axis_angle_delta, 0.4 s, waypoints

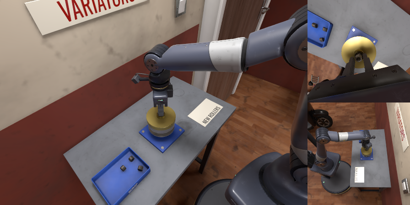R 480 240 156, 0 0 -100, 86 -50 0, 27. Camera 108 459 631, 63 -32 -71, -51 -86 -6

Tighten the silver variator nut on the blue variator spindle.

position: 0.0 0.0 0.0; rotation: 0.00 0.00 1.00 54.8
